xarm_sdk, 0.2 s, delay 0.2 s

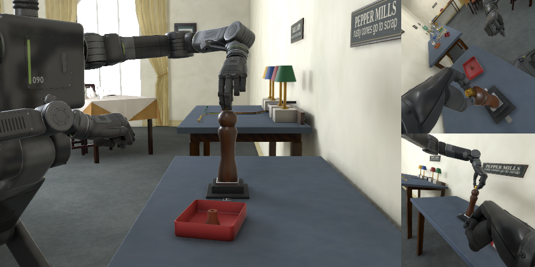R 280 36 165, -9 65 -75, 57 65 50, 0, tips 21 44 80, 17 48 124, 6 43 75, -10 41 66, -22 39 60. L 464 285 256, 0 0 -100, -22 98 0, 17, tips 14 -30 124, 24 -62 125, 6 -61 125, -10 -43 56, -22 -42 51. Base. Camera 975 -861 355, -46 88 -14, 89 46 -1
right.set_servo_cartesian([279.8, 36.0, 164.8, 146.5, -25.7, 154.9])
right.set_gripper_position(0)
right.move_thumb(20.8, 44.1, 80.4)
right.move_index(17.2, 47.8, 124.5)
right.move_middle(5.8, 43.2, 74.7)
right.move_ring(-10.3, 40.6, 66.4)
right.move_little(-22.4, 38.9, 59.5)
left.set_servo_cartesian([463.7, 285.4, 255.7, 179.9, -0.1, -167.6])
left.set_gripper_position(149)
left.move_thumb(14.5, -30.0, 124.3)
left.move_index(23.6, -62.3, 125.3)
left.move_middle(6.5, -61.3, 125.2)
left.move_ring(-10.5, -42.6, 55.9)
left.move_little(-22.0, -42.0, 50.6)
base.move(0.0, 0.0, 0.0)

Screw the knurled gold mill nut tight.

right.set_servo_cartesian([280.3, 35.4, 164.7, 146.4, -25.7, 155.0])
right.move_thumb(20.7, 44.2, 80.5)
right.move_index(16.4, 47.6, 124.3)
right.move_ring(-10.2, 40.5, 66.9)
right.move_little(-22.4, 38.9, 59.4)
left.set_servo_cartesian([463.5, 284.4, 256.5, 179.8, -0.4, -156.1])
left.set_gripper_position(188)
left.move_thumb(14.4, -27.3, 124.7)
left.move_index(23.9, -64.8, 125.3)
left.move_middle(6.5, -63.7, 125.4)
left.move_ring(-10.5, -41.6, 55.9)
left.move_little(-21.5, -42.0, 50.4)
base.move(0.0, 0.1, 0.0)
